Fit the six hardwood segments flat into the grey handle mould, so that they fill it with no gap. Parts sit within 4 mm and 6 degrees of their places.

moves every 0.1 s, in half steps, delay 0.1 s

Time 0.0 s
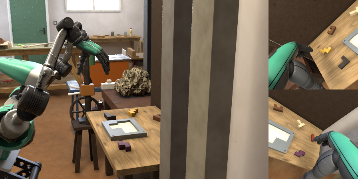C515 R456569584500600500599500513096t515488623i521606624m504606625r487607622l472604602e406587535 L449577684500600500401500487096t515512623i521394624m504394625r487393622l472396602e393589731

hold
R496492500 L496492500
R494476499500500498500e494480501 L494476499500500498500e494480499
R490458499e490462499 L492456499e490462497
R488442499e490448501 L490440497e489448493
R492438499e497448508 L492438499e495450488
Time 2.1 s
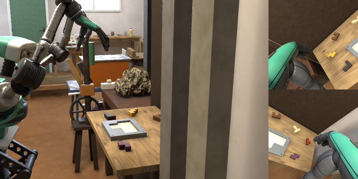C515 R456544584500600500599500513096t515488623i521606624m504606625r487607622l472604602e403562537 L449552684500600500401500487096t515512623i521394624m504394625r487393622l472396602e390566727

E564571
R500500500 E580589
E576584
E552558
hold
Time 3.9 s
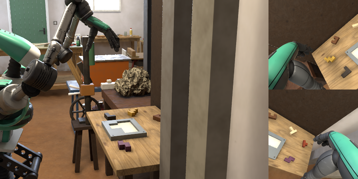C515 R472544575500600500599500517096t515488623i521606624m504606625r487607622l472604602e421562526 L461552675500600500401500483096t515512623i521394624m504394625r487393622l472396602e400566715

B538451518
B539449518
B540448519
B539450518
B537453517
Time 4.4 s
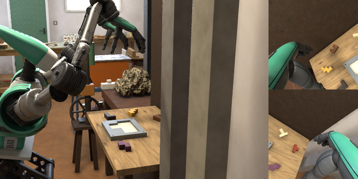C515 R498544561500600500597500523096t515488623i521606624m504606625r487607622l472604602e450562510 L481552660500600500403500477096t515512623i521394624m504394625r487393622l472396602e417566697

B533457515
B528463513
B523470511
B517478508
B511486505
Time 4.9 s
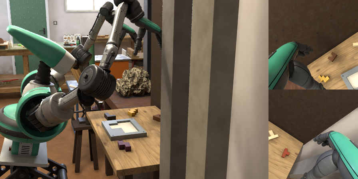C515 R517544553500600500596500528096t515488623i521606624m504606625r487607622l472604602e471562500 L496552651500600500404500473096t515512623i521394624m504394625r487393622l472396602e430566686

hold
hold
hold
hold
hold
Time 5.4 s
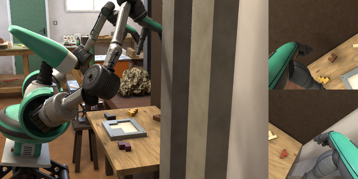C515 R518544553500600500596500528096t515488623i521606624m504606625r487607622l472604602e473562499 L496552651500600500404500473096t515512623i521394624m504394625r487393622l472396602e431566685

hold
Lm500503500
Li498500500m500520498r500513502l500503502
Li496500500m500547483r501546492l502524507
Li495500500m502555459r502561468l506556494
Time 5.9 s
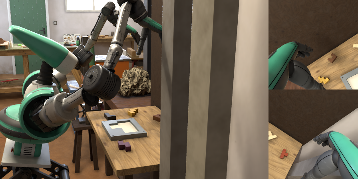C515 R518544553500600500596500528096t515488623i521606624m504606625r487607622l472604602e473562499 L497552651500600500404500473090t515512623i519394624m504419621r488413623l472403606e431566685

Lm502538455r502548450l507560465
Li498500500m502514469r502520459l504536454
Ll501508468
Lm500500496l500499486
Lt500499500i500501500r500499494
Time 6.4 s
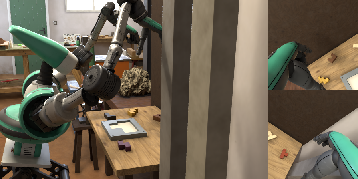C515 R518544553500600500596500528096t515488623i521606624m504606625r487607622l472604602e473562499 L497552651500600500404500473072t515512623i515395624m506456575r490460571l478461563e431566685

L495510502500496500500t500495501i500504501
L490524507500490500500t500494501i500505501e480504519
L482550516500478500500t500495502i500506502l500500499e457502535
L472574522500464500500t500489502i500512502m500500498r500500499l500499498e439504545
L463594527500452500500t500498501i500503501m500501500r500501500l501500500e436504543
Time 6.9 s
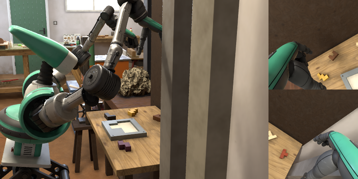C515 R518544553500600500596500528096t515488623i521606624m504606625r487607622l472604602e473562499 L493562653500600500409500459059t515504625i515404626m506456574r490459566l478461559e424567691

L460600528500446500500t500491501i500508501m500500499r500500499l501500499e437500535
L460598525499440502500t500483501i500516501m500500497r500500497l501500497e442492524
L458596524499438502500t501473500i501526500m500500497l501500497e452486513
L460594525499436502500t501481499i501518499m500500497r500500497l501500497e462484506
L461592526500434500500t499518498i499480498m500500502r500500502l500500502e475486502
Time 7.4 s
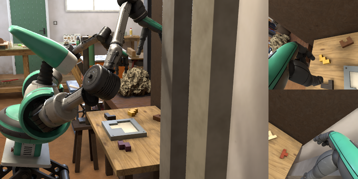C515 R518544553500600500596500528096t515488623i521606624m504606625r487607622l472604602e473562499 L483587660500600500442500419021t516478626i516429627m506456571r490460562l479461556e410565697

L465594528500434500500r500500502l500500502e488490497
L468596527499434502500t499522498m500500504e496496498
L468598527499436502500m500500502r500500502l500500502e503500499
L468598527502436501500e510508502
L465600528502440501500e512520508
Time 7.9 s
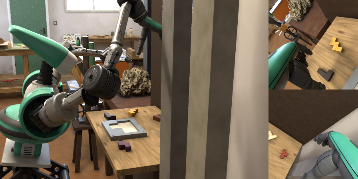C515 R518544553500600500596500528096t515488623i521606624m504606625r487607622l472604602e473562499 L475612668500600500495500400059t515504624i515403626m506456574r490460566l479461559e409565698

L464604530500444500500e509532513
L470598526500452500500
L478588518499462502500
L487566509499476502500
L492542503
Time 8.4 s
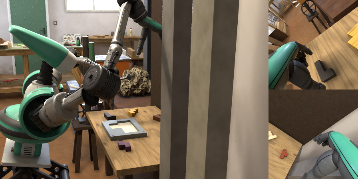C515 R518544553500600500596500528096t515488623i521606624m504606625r487607622l472604602e473562499 L468636673499600500533500406059t515504624i515403626m506456574r490460566l479461560e412573700

L497520501
hold
L500502500
hold
Lt500498500
L497504501i500501500
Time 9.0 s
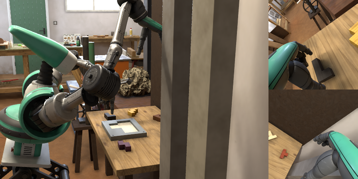C515 R518544553500600500596500528096t515488623i521606624m504606625r487607622l472604602e473562499 L468638673499600500534500406059t515503624i515403626m506456574r490460566l479461560e412574701

L493510501t501489501i501510501m500500498r500500498l500500499
L490520502501498498500t500499500i500502500m501500500r499500500l501500500
L490526502t500493501i500505501m500500499r500500499l500500499
L495528502t500504499i500496499m500500501r500500501l500500501
L497524501
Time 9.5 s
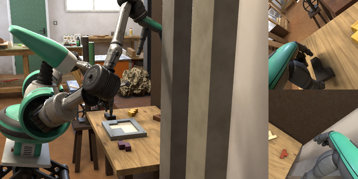C515 R518544553500600500596500528096t515488623i521606624m504606625r487607622l472604602e473562499 L466644674500600500534500406049t515497625i515408626m506456574r490460565l479461559e412576702

L499516502i500497499e503500499
L500508500
L500502500
hold
hold
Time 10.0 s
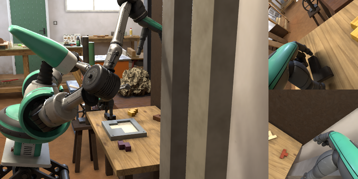C515 R518544553500600500596500528096t515488623i521606624m504606625r487607622l472604602e473562499 L466646674500600500534500406055t515501624i515405625m506456574r490460566l478461560e412576702

Lt500494501i500503500
Lt500493501i500505500
hold
Lt500496500i500504500
Li500505500
Lt500502500i499500500
Lt500491500i500510500m500500499r500500499l500500499
Lt501475498i502525498m500500497r500500497l501500497
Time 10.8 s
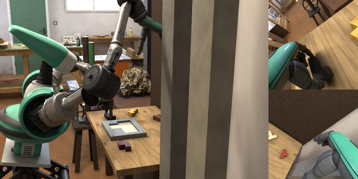C515 R518544553500600500596500528096t515488623i521606624m504606625r487607622l472604602e473562499 L466646674500600500534500406046t515495625i515412625m506456574r490460566l478461560e412576701

Lt502461493i504538493
Lt503461493i504538493m500500497r500500497l501499497
Lt503460491i504540491m500500497r500500497l501499497
Lm500500497r500500497
L498494499m500500497r500500497l500500498
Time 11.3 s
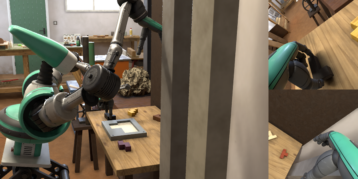C515 R518544553500600500596500528096t515488623i521606624m504606625r487607622l472604602e473562499 L466646674500600500534500406043t515492625i516413625m506456569r490460561l479460555e412576701

L498478499
L502458496500508500500t503461492m500500497r500499497l500500498
L505438494500526500500
L512432488500548500500m500500497r500499498l500499498
L519444478500570500500e471484502
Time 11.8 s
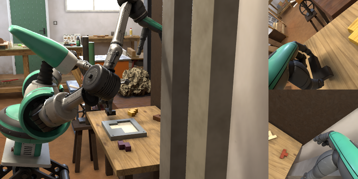C515 R518544553500600500596500528096t515488623i521606624m504606625r487607622l472604602e473562499 L467635673500600500518500402043t515492625i517413625m506456565r490459558l479460552e408574702

L525462470500582500500e470490503
L530478465500588500500t504461492m500499499r499499499l500499499e470502508
L531488466500588500500e467514513
L529492467500588500500e461522517
L526496468498590499500r500498499e457530515
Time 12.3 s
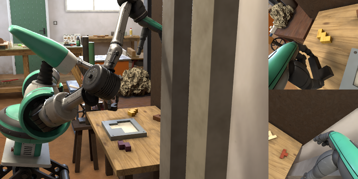C515 R518544553500600500596500528096t515488623i521606624m504606625r487607622l472604602e473562499 L474629664499600500446500416043t516492625i517413625m506455563r490458556l478458551e401574704

L526498468498590499500
L527500471498590499500
L525500470498588499500
L526500472498588499500
L527500471498588499500e484520506
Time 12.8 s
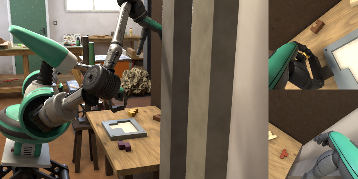C515 R518544553500600500596500528096t515488623i521606624m504606625r487607622l472604602e473562499 L481629656499600501402499480043t516492625i517413625m506455563r490457556l478458551e392583708

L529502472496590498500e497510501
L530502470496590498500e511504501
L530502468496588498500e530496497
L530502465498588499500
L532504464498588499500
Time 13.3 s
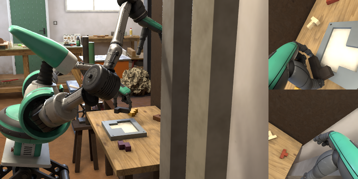C515 R518544553500600500596500528096t515488623i521606624m504606625r487607622l472604602e473562499 L488629648499600501416499555043t516492625i517413625m506455563r490457556l478458551e397583707

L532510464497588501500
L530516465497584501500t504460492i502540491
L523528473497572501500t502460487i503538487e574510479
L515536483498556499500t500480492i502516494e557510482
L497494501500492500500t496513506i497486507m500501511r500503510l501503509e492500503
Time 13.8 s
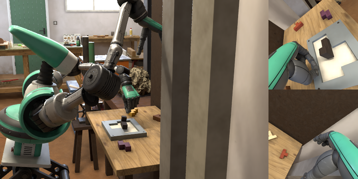C515 R518544553500600500596500528096t515488623i521606624m504606625r487607622l472604602e473562499 L494635641499600501468499595000t518458619i518449619m506455563r490457556l478458551e415584702

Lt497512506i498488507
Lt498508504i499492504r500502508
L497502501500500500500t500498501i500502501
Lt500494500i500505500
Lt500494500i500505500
